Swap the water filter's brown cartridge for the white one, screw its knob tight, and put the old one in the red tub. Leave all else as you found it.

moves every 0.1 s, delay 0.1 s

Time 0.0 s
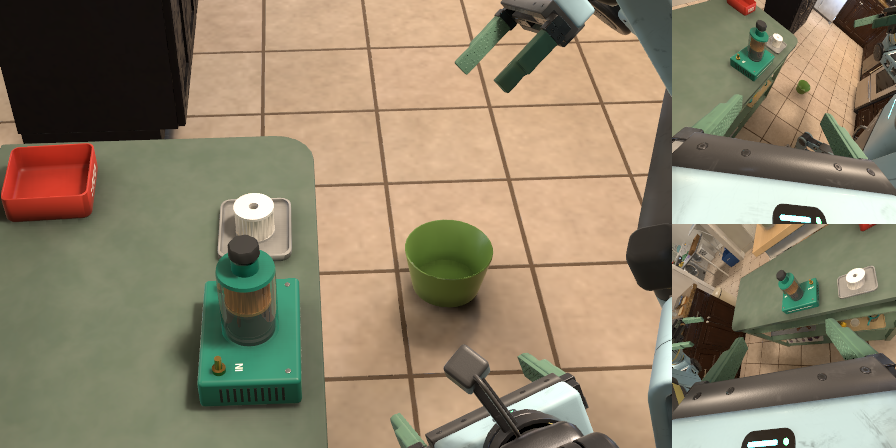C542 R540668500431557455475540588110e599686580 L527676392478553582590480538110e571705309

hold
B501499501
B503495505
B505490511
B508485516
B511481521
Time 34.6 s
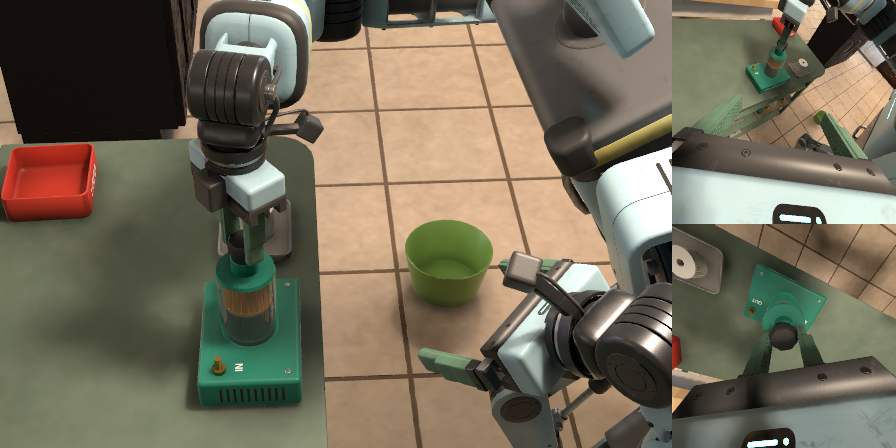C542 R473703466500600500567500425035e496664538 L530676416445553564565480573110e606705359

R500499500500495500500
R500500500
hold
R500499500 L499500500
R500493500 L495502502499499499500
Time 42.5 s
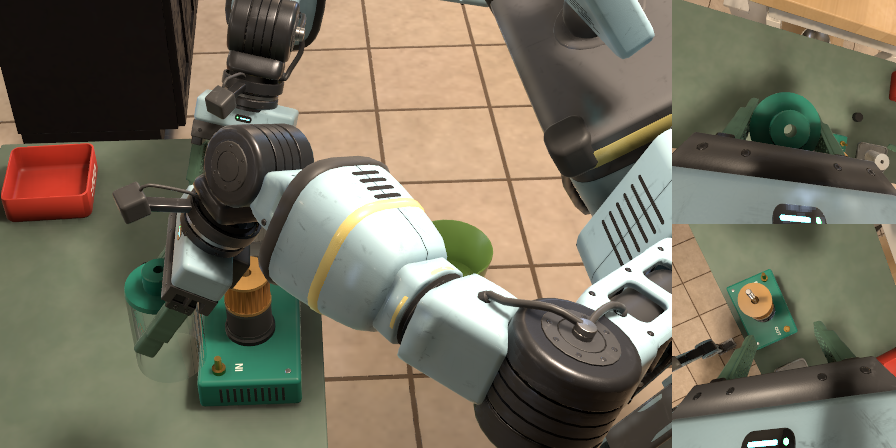C542 R469703482478589460403485521080e495670578 L455685423446584496492500600068e540649373

R519489491494517499500
R519490491493516499503
R518493490493516499500
R515496489494515499500
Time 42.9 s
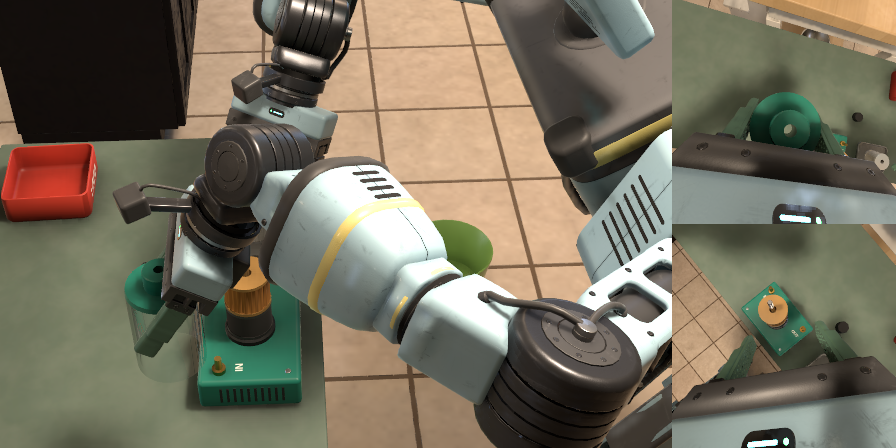C542 R477699478469585458412490546083e494668577 L455685423446584496492500600068e540649373

R510501488495513499500
R505506488496512499500
R499512489496513499500
R495515490495513499500
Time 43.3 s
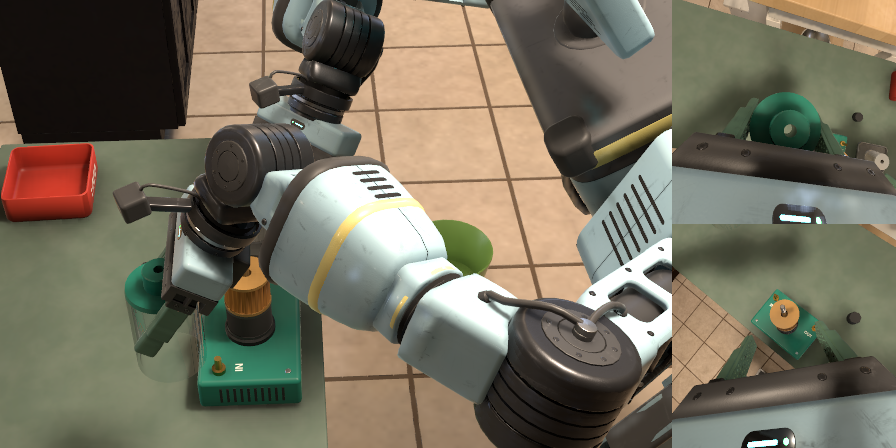C542 R480700473461582459422495563083e493668572 L455685423446584496492500600068e540649373

R494512493495511499500
R496508496497507499500
R498504498499503500500
hold
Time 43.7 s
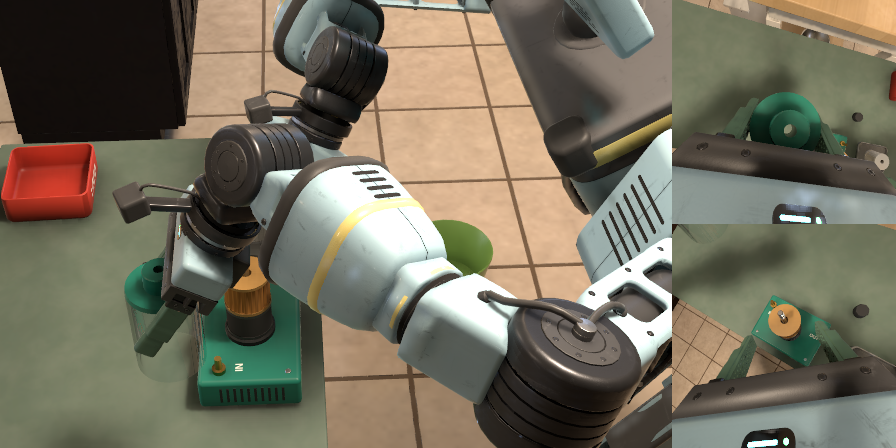C542 R478704470457581460432500573083e493671568 L455685423446584496492500600068e540649373

hold
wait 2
R497504498
R494509495500500500493
R491516492
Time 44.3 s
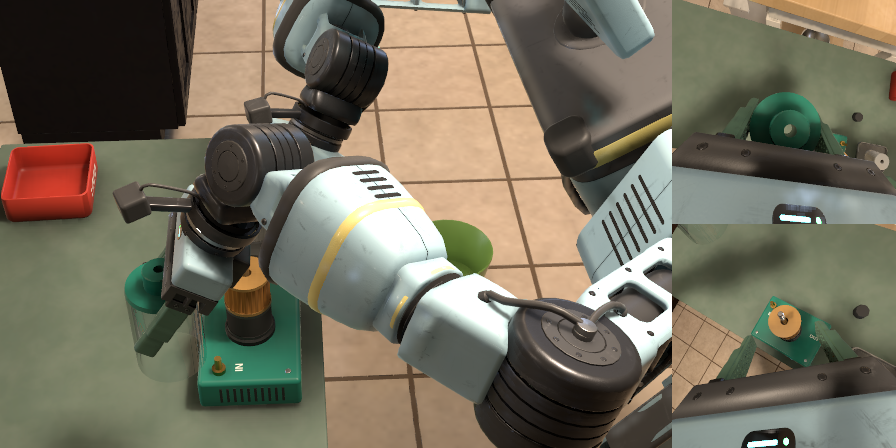C542 R478705470456580460432500573083e493672568 L455685423446584496492500600068e540649373

R488522489500500500492
R486524487
R486523488e500510490
R490517490
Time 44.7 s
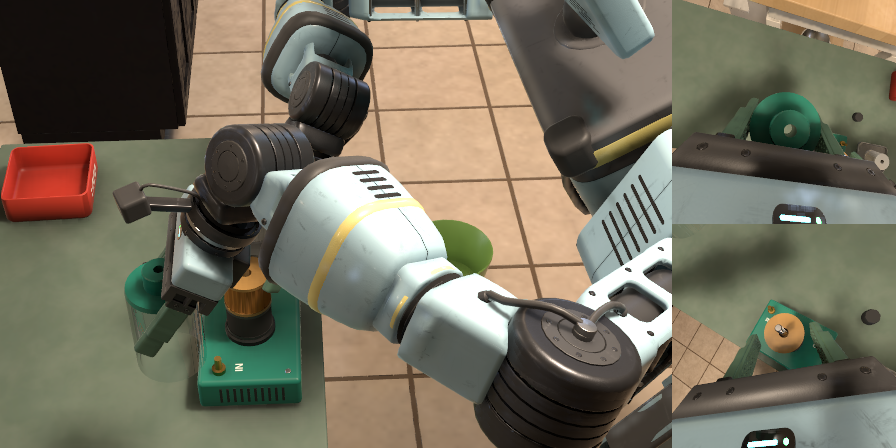C542 R473714466456581460432500574070e493677564 L455685423446584496492500600068e540649373

R494512494
R497506497
R499501499499500500497
hold
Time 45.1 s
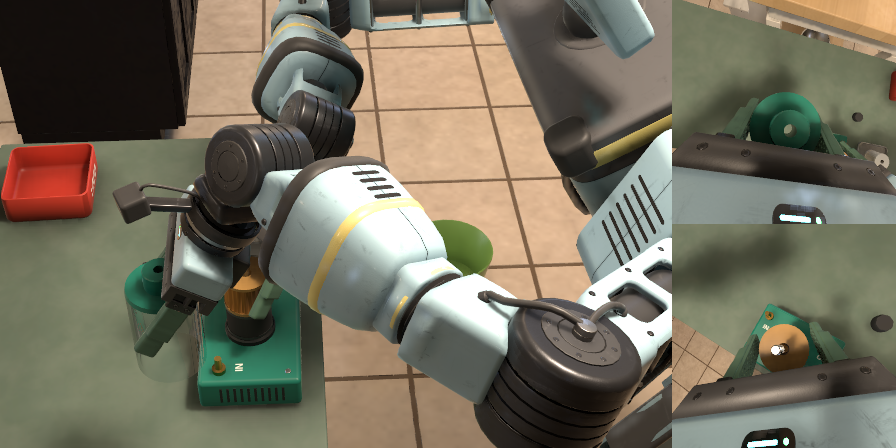C542 R469720463456581460432500574070e493680561 L455685423446584496492500600068e540649373

R500500500500500500483
R500500500
hold
hold
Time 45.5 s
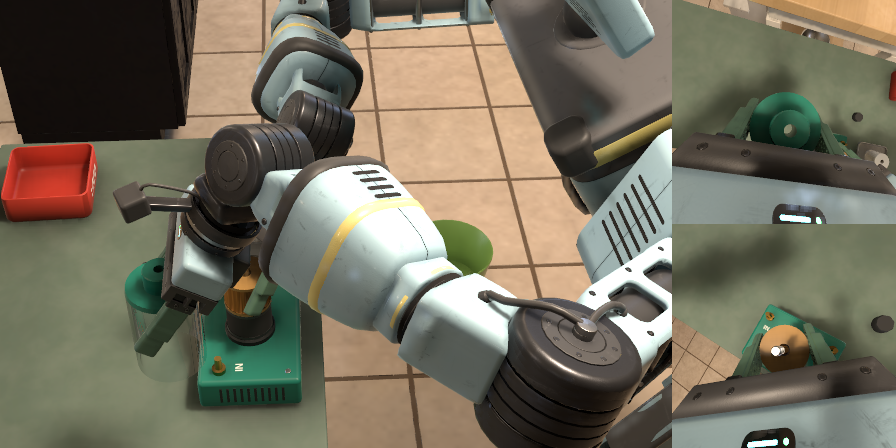C542 R469719463456581460432500574053e493680562 L455685423446584496492500600068e540649373

R500500500500500500495
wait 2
R500494500
R500486500
R500474500
R500464500
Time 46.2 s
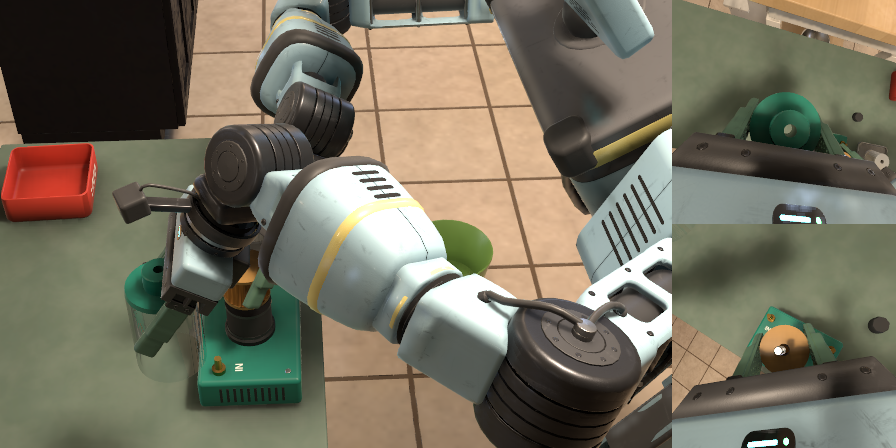C542 R469715463457581460432500574053e492678562 L454685423446584496492500600068e540649373

R500458500
R500457501
R497462504e502475501
R491473508500501500500e501482505
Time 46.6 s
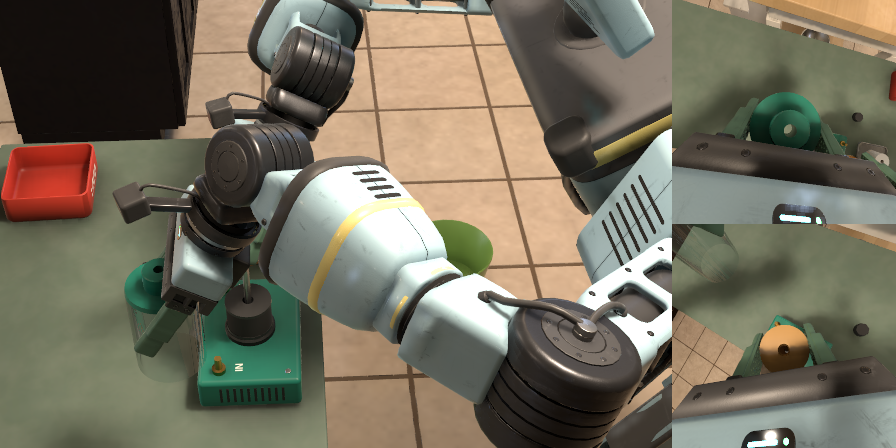C542 R469697463457581460432500573053e493669561 L455685423446584496492500600068e540649373

R480486518500503500500
R472499528500506500500
R466502534500508501500
R464512537500509500500
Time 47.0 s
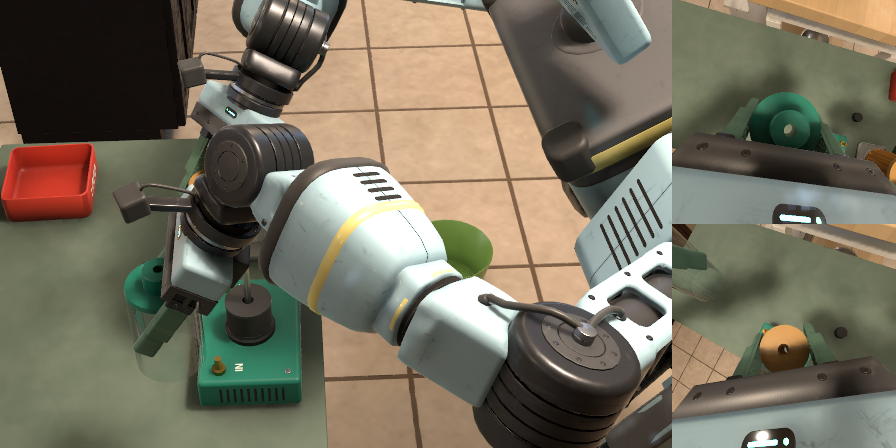C542 R460692472454580462437500578053e493665566 L455685423446584496492500600068e540649373

R463514537500510500500
R463514536500510500500
R463514536500509500500
R463514537500510500500
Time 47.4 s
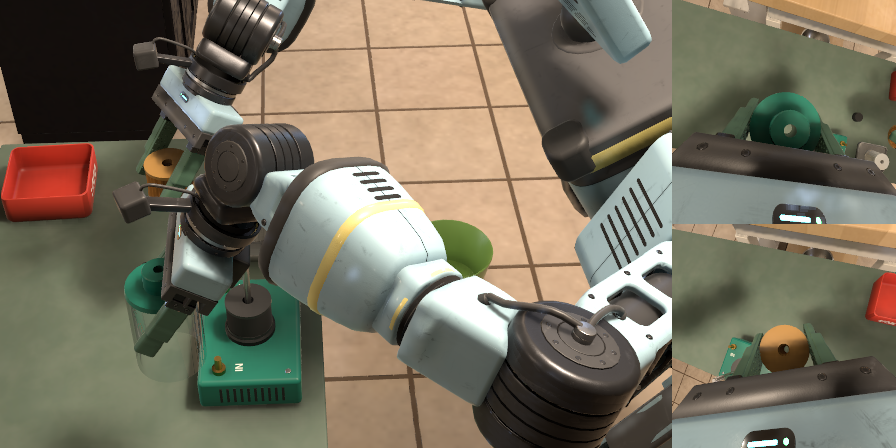C542 R444698489449581469449500586053e494669576 L455685423446584496492500600068e540649373

R464513537500510501500e504504516
R464513537501509501500
R463512536500509500500
R463515536500510500500
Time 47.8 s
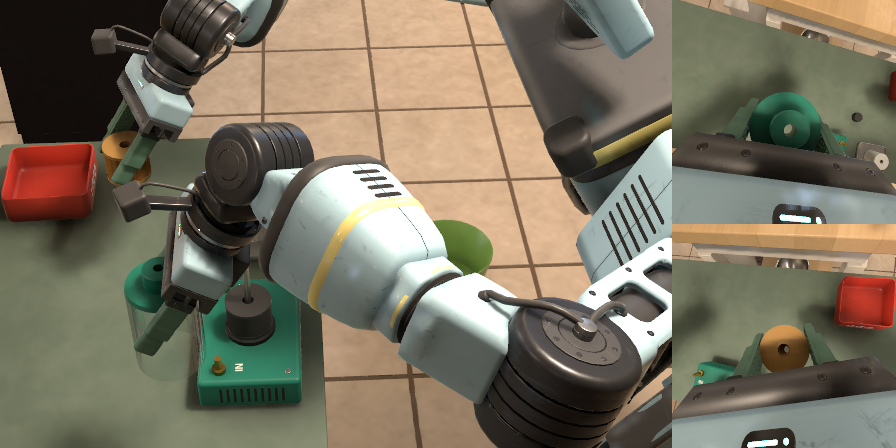C542 R430703503445580476460500592053e496672583 L455685423446584496492500600068e540648373

R463513537500510500500
R464513537500509500500
R464513536500509501500
R464513536500510501500
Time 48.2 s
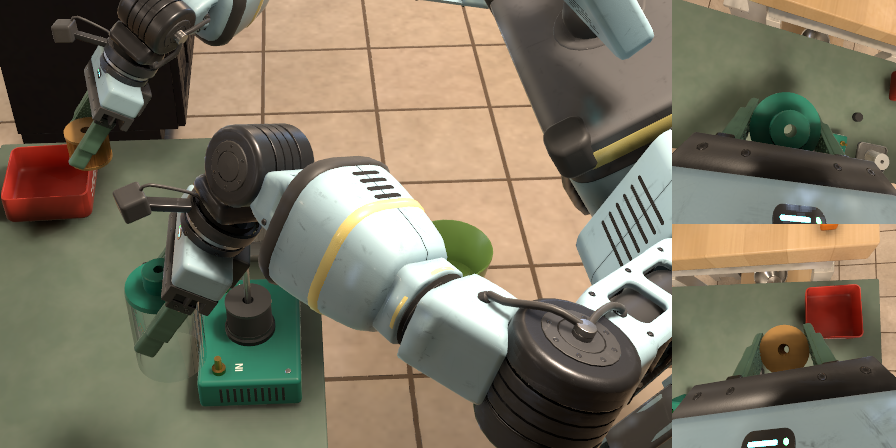C542 R412710522443581485475500597053e496675585 L455685423446584496492500600068e540649373

R465514536500510501500
R467517534500509500500
R472520528500506500500
R478521521500503501500
